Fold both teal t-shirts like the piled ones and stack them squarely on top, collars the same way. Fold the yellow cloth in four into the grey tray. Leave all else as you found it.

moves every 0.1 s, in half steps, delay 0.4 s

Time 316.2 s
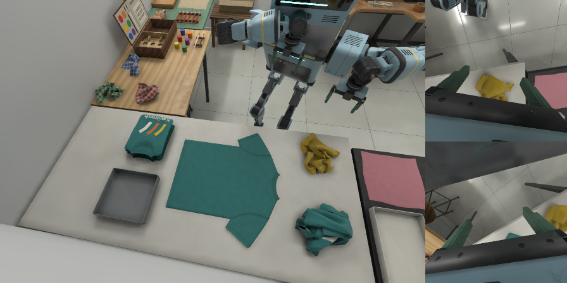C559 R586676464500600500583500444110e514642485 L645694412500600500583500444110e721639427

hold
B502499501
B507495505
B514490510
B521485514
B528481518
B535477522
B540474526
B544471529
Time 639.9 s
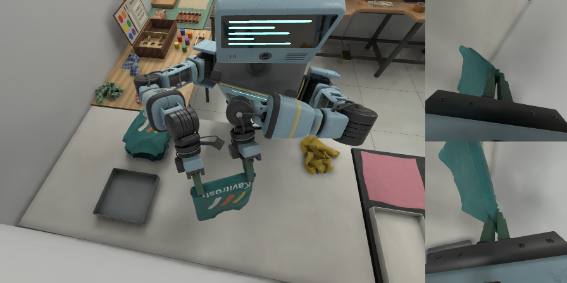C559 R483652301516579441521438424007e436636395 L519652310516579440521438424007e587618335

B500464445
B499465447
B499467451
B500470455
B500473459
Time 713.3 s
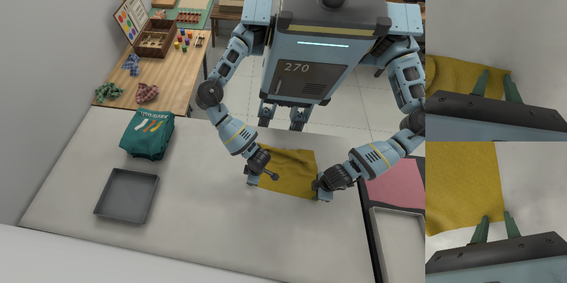C559 R540736339500600500473500404032e493644389 L607735320500600500472500404033e669644350

hold
hold
R500502504500500500495 L502508506500500500495
R500504508500500500490 L504508508500500500490
R500504506 L505508510500500500490
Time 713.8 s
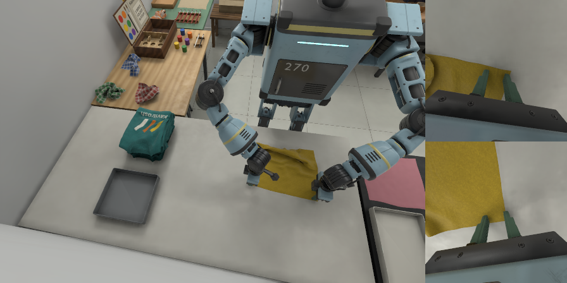C559 R540736339500600500473500404032e493644389 L607735320500600500472500404032e669644350

R500504506500500500497 L504508506500500500497
R502504506 L504508506
R502504506500500500496 L504508506500500500496
L504508508
R500504504500500502495 L504508508500500500496
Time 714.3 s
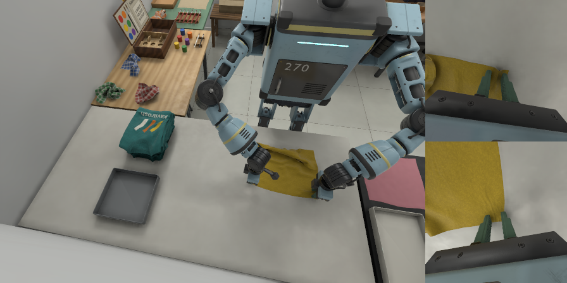C559 R541736341500600500473500404019e492644389 L607735321500600500472500404019e669644350

R500504506 L504508508
R500504506500500500495 L504508506502500500495
R500504506500500500495 L504508508502500500495
R500504506
hold
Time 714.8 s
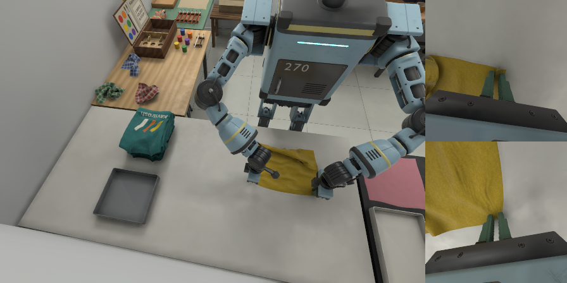C559 R541736342500600500473500404010e492644389 L607735323500600499472499404011e671644350

hold
hold
L502508504
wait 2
R498498502502500500507
R498492502502500500520
R500484500
R502478502498500500515
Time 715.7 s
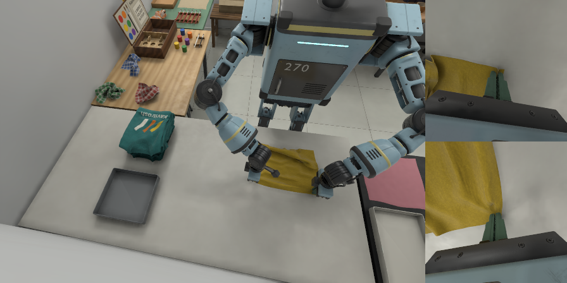C559 R542736343500600499473499404001e492643389 L608735323500600499472499404003e671644350

R504478506496500500500
R507484510496502500505
R507490510496500500500e496486498
R505494510e498488498
R504496504e498496500
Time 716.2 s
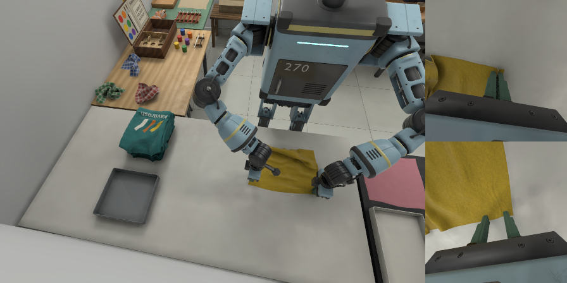C559 R542732343500600499473499404031e490642390 L608735323500600500472499404003e671644350

hold
R500502500
hold
hold
R497502490
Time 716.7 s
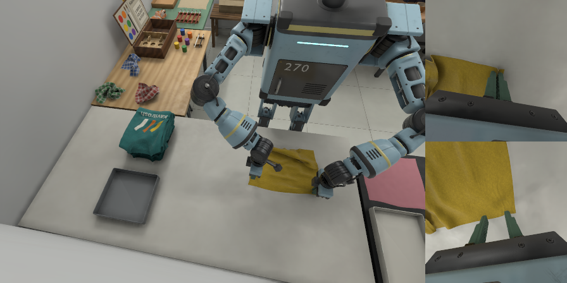C559 R543730345500600497473497404036e489639390 L608735323500600499472499404003e671644350

R495506482
R493512478
R493516480
R497520488
R500524496
R500522500
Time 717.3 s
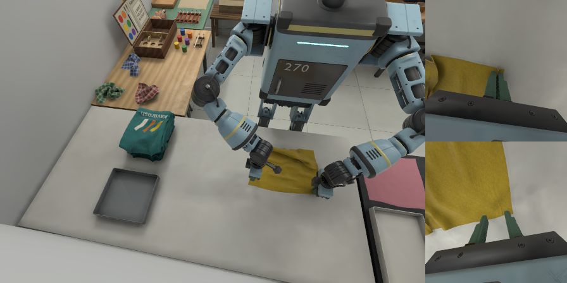C559 R542731343500600497473497404036e490640390 L608735323500600499472499404003e671644350

R500514498
R500508498
L502508504
hold
hold
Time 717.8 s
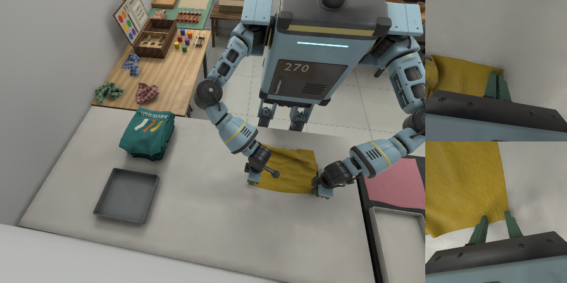C559 R541736341500600497473497404036e492643389 L608735323500600499472499404003e671644350

R500508504500500502496
R500508506500500502491
R502508506500500500500
R500508504500500500497
R500508506
R500508504498500500495
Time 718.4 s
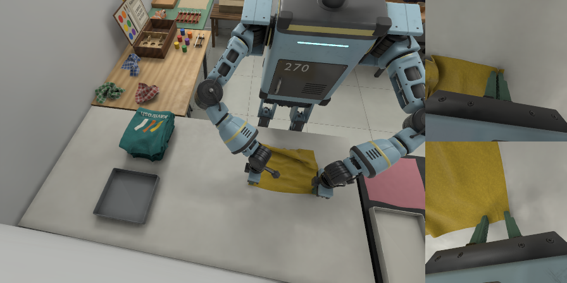C559 R542736341499600498473498404028e492643389 L608735323500600499472499404003e671644350

R500508506
R500508504500500500496
R500508506
R500508506500500500496
hold
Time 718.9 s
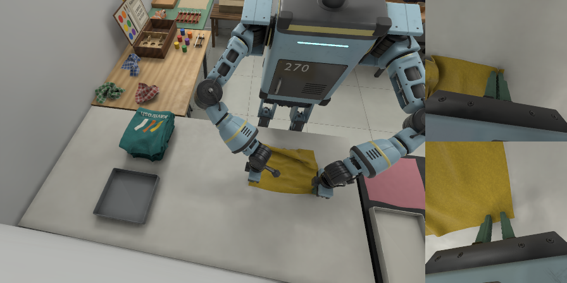C559 R542736342500600497473497404019e492643389 L608735323500600500472499404003e671644350

R500506504500500500495
R500506506500500500495
R498506504
hold
hold
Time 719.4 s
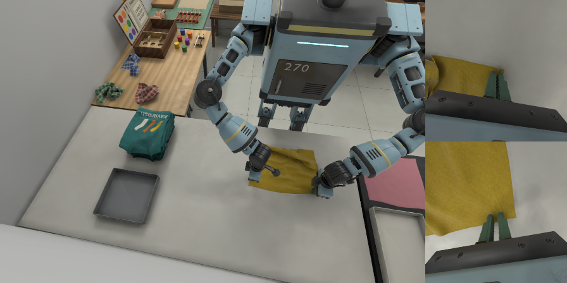C559 R542736343500600497473497404004e491643389 L608735323500600500472499404003e671644350

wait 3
R498502504
R500498504
R500492502
R500490498500500500515
R498492492
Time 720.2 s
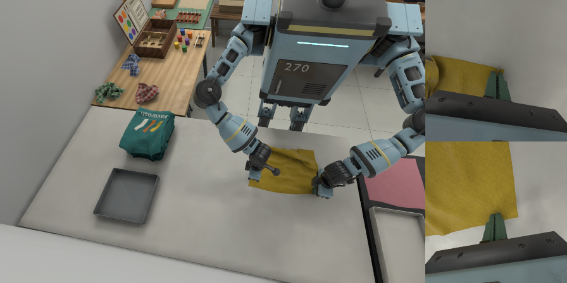C559 R542736344500600497473497404001e491643389 L608735323500600500472499404003e671644350

R497496488502500500526
R497498486
R497500488502500500508
R497502490
R498504494
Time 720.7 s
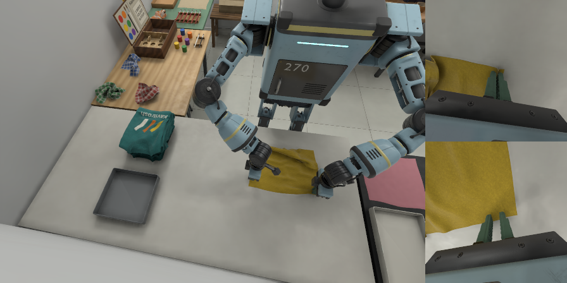C559 R542734343500600497473497404023e490642390 L608735323500600500472499404003e671644350

R498510498
R500514500
R502514500
R500510500
R500508500
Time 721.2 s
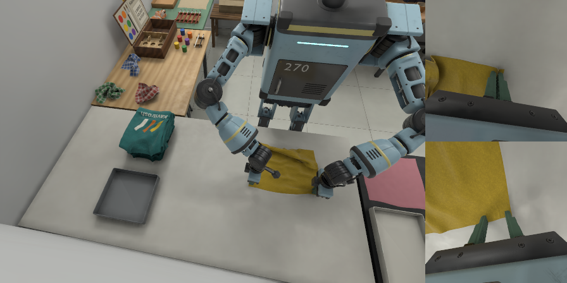C559 R541734340500600498473498404038e492642389 L608735323500600500472499404003e671644350

hold
hold
R500508504500500500496
R502508508500500500491
R502508508
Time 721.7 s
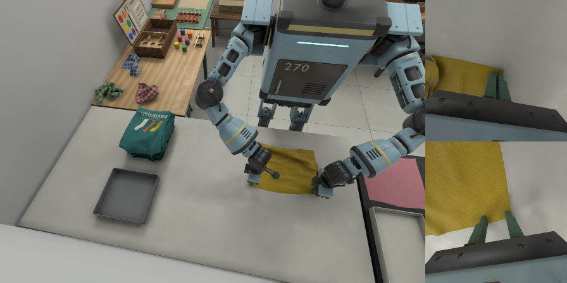C559 R541736340500600499473499404038e493643389 L608735323500600499472499404003e671644350

R500508506500500502495
R500508508
R500508506
hold
hold
R500508504500500500500
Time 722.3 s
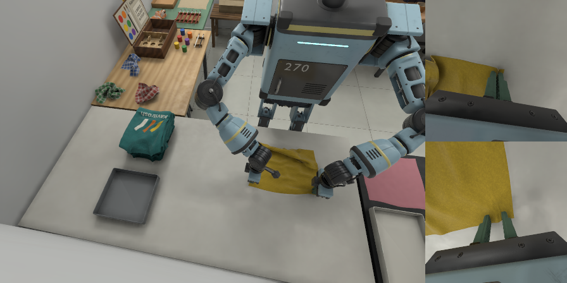C559 R542736342500600499473499404024e492643389 L608735323500600500472499404003e671644350

hold
R498508502500500500497
R498508504
R500508506500500500492
R500508506
R500508506500500500497
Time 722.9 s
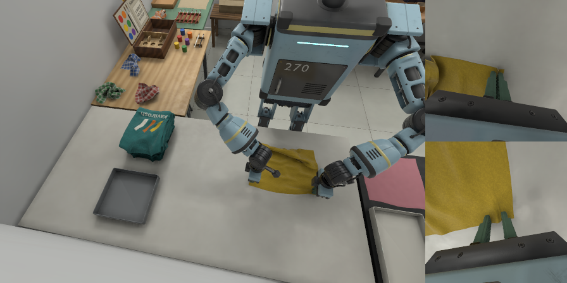C559 R542736342500600499473499404024e492643389 L608735323500600500472499404003e671644350

R500508508
R500508508500500500494
R500508508500500500494
R498508506
hold
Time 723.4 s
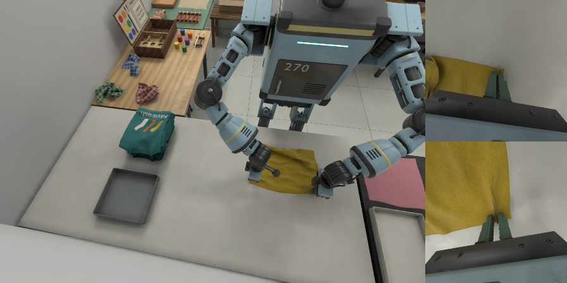C559 R542736343500600499473499404012e492643389 L608735323500600500472499404003e671644350

hold
hold
hold
hold
R500492506 L502492506
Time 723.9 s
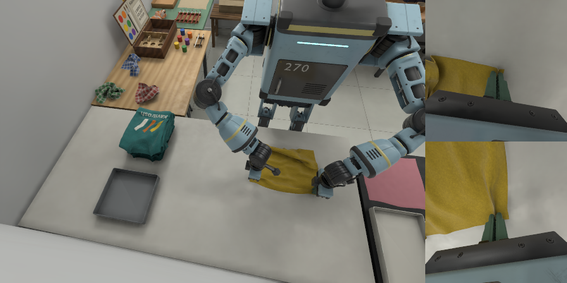C559 R543736344500600498473498404003e491643390 L608735323500600500472499404003e671644350

R502474508 L505476510
R504448508 L503450512500498500500
R507434514502500500500e486458501 L503436518e520456495
R505434518 L505434522
R505436520502498500500 L503436524
R505438522 L504438528502498500500
R505438524 L506438532
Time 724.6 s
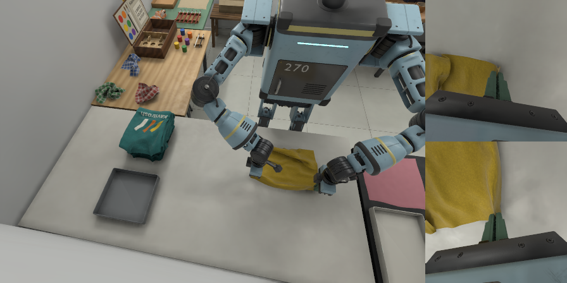C559 R543728346500600499473499404003e489640390 L608728325500600499473499404003e674641350

R506440528502498500500 L508440534502498500500
R506442532 L506440536e520462503
R506444534502498500500 L506442540500498498500
R506442534 L508442542500496498500
R508444536500498500500e489464511 L508442542
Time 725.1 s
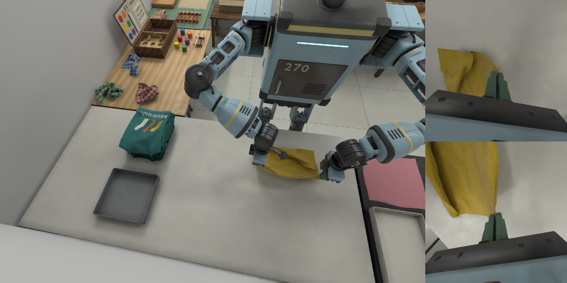C559 R544710352500600499474499403003e484630392 L610710333500600500474499404003e681630349

R508444536 L506442542502498500500
R508444536502498500500 L508444542502498500500
R506444536502498500500 L508444542502498500500
R508444534502496500500 L508444542
R508446536 L506444542502498500500e510464507
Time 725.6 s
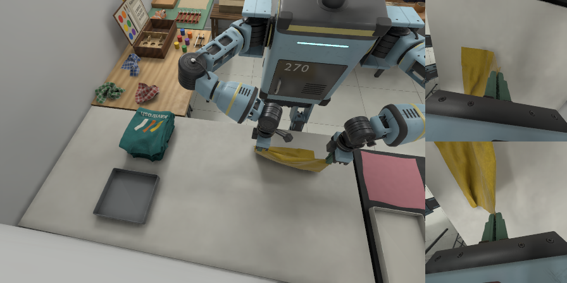C559 R546694361500600499476499403003e480621396 L612693343500600499476499403003e687620351

R508446536 L506444542
R508444536500498500500 L508444544500498500500
R508444536 L508444544
R508448536e497468512 L508446544502498500500
R508454534502498500500e499468512 L508452540502498498500
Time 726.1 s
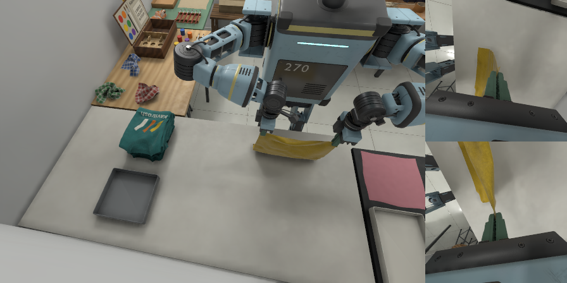C559 R548679370500600500478500402003e477613399 L614678354500600500478500402003e691612353

R506458530e499472510 L506460534
R505468522 L503470526
R503480514 L503480520
R502488508500498500500 L502488508
hold
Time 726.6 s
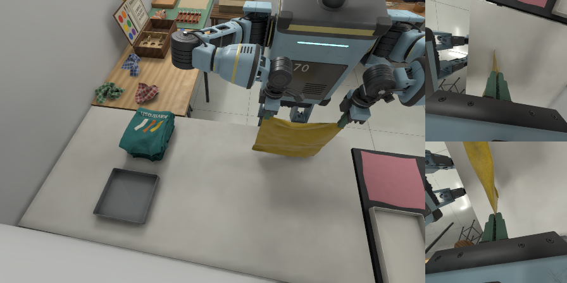C559 R550664380500600500480500402003e476605402 L617663366500600499480499402003e694603356

R500502500 L500500500
hold
L500500500500498500500
hold
hold
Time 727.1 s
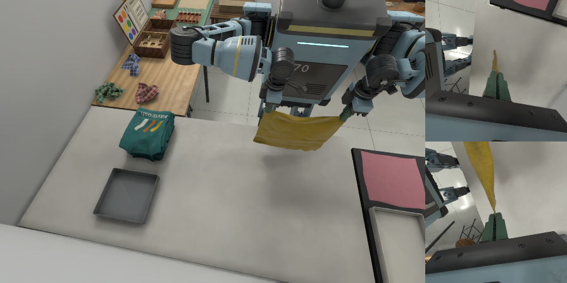C559 R551660383500600500480500402003e476602403 L617659369500600500480500402003e694600356

hold
hold
hold
hold
hold
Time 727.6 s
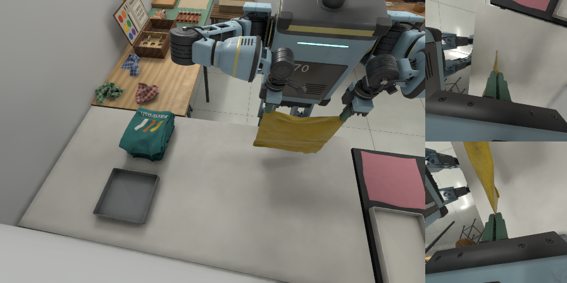C559 R550661382500600500480500402003e476602403 L617659369500600500480500402003e694600356

hold
hold
hold
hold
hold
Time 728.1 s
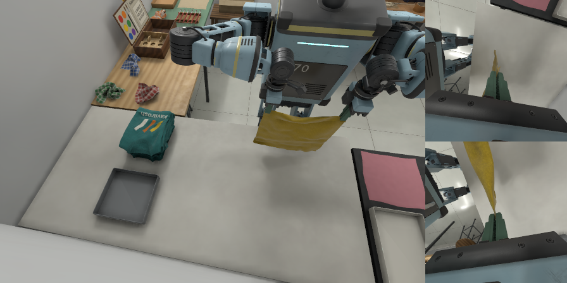C559 R550661382500600500480500402003e476602403 L617659369500600500480500402003e694600356

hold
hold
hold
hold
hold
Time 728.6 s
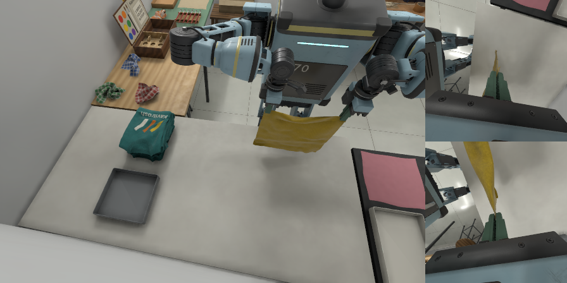C559 R550661382500600500480500402003e476602403 L617659369500600500480500402003e694600356

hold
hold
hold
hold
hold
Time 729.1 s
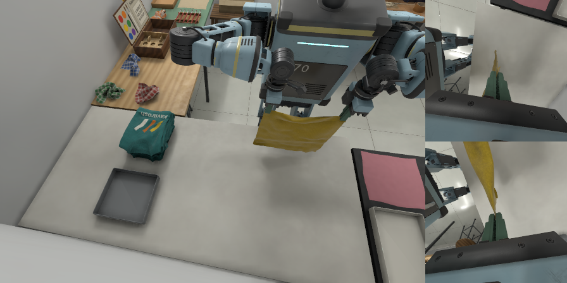C559 R550661382500600500480500402003e476602403 L617659369500600500480500402003e694600356

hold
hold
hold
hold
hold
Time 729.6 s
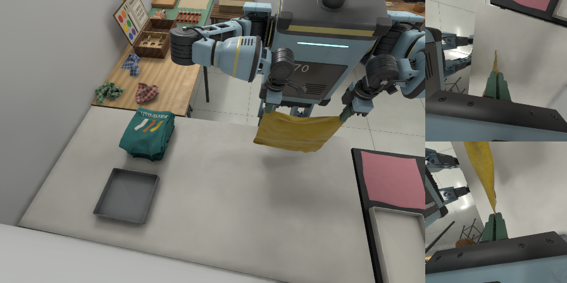C559 R550661382500600500480500402003e476602403 L617659369500600500480500402003e694600356

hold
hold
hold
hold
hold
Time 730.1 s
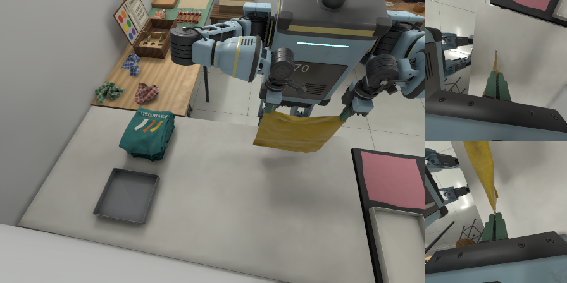C559 R550661382500600500480500402003e476602403 L617659369500600500480500402003e694600356

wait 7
R500514498 L498514498
R498528496 L498528496
R497540490 L497540490
R497542482 L497540484
R494532470 L494532472
R492518460 L494520460e498508498
R489512453 L491514450e496504498
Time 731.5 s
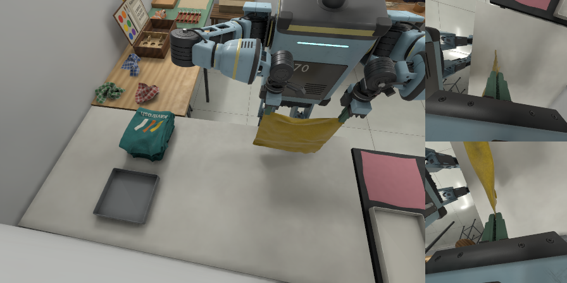C559 R550664382500600500480500402003e476604403 L617662369500600500480500402003e693602356

R489512447 L489510445
R489516447 L489516445
R489516449 L491518446
R489520453 L491520450
R489522455e509506487 L491522452
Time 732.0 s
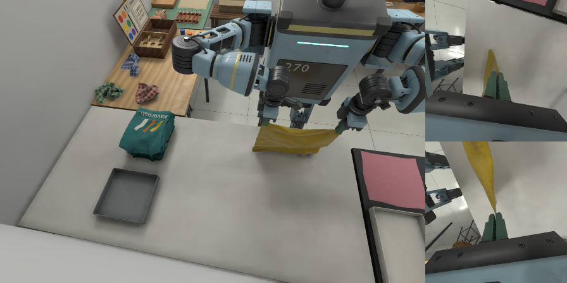C559 R549671373500600500480500402003e476608401 L615670360500600500480500402003e692606354

R491524454 L491524454
R491526454 L491526454e486510495
R490526457 L491526454
R492528456 L491530454
R492534458 L492536456
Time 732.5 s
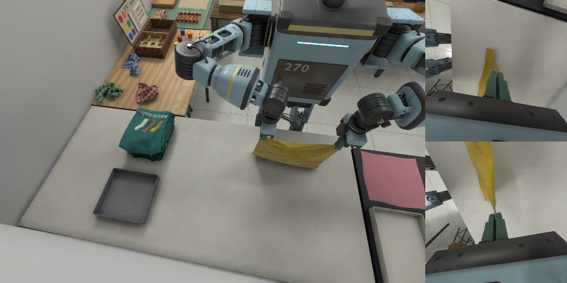C559 R546676360500600501480500402003e479611398 L613675346500600500480500402003e689611352

R492534458 L494534456498500502500
R492534460 L492534458
R492538462 L492536462
R492540464 L494538464
R492542468 L494542468
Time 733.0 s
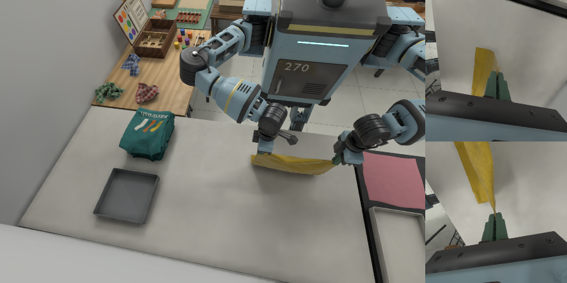C559 R543684348500600501480501402003e482615394 L610683334501600501480501402003e685615351

R494546470 L494548470e480520493
R494548472 L494550472
R497544484498500500500 L497542484498500500500
R500532498496500502500 L500530500496500500500
R503522518494500502500 L503520520494500500500
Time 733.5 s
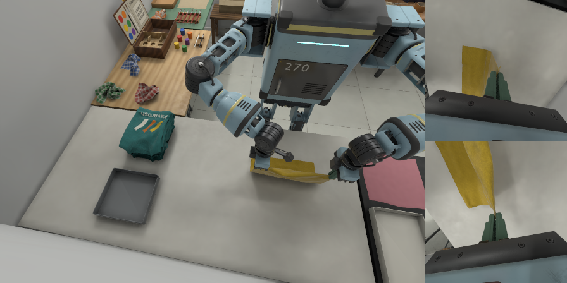C559 R541695338500600500480500402003e486622390 L608693324500600500480500402003e680622349

R506514532490500501500 L508514536492500502500
R506508532490500501500 L508508536492500502500
R505504526494500500500 L506504530494500500500
R503500514 L503500516496500500500
L500500504
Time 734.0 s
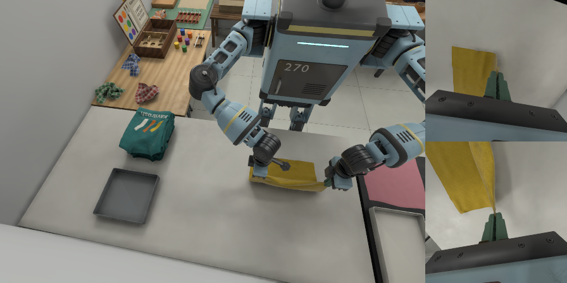C559 R541705336499600498481498402003e488627389 L608703322500600498480498402003e678626348

R500500500
hold
hold
hold
hold
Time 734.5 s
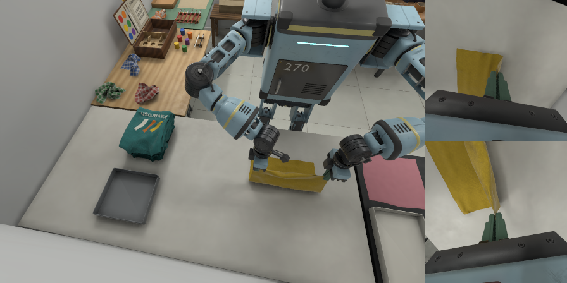C559 R542706341499600493481493402003e485627391 L609704328498600493480493402003e682626349

hold
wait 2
R500504508496500502500 L502504508496500500500
R501508516490500503500e492494506 L503508518492500500500
R503514524486500503500 L504514528488500503500
R504516528484500503500 L506518534484500503500
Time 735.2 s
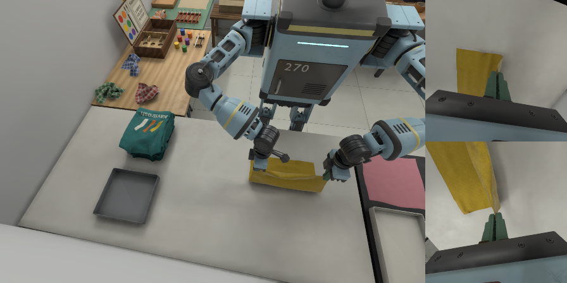C559 R542706341499600493480493402003e485627391 L609705328499600493480493402003e682626349

R504522532482500505500 L506522536482500503500e512506503
R504522530480500505500 L504522532482500503500e508508504
R504524528480500503500 L504524530482500503500e506514504
R503526526480500503500 L506526530480500503500e504520504
R503528526482500505500 L506530530480500503500e502528502
